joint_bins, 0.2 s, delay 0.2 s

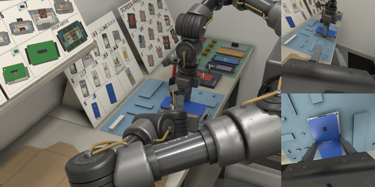R joints 101 34 -115 123 -69 -2 -6, 434 -230 48, 0 0 -100, 6 -100 0, 77. L joints 74 43 -97 143 -17 -29 -102, 359 10 144, 20 -88 -44, -98 -22 0, 40. Torso joints 701. Base. Camera 17 1048 823, 36 -79 -49, -90 -43 4

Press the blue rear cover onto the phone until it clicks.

128 128 128 128 128 127 128 155 128 128 128 128 128 128 128 92 128 128 128 128
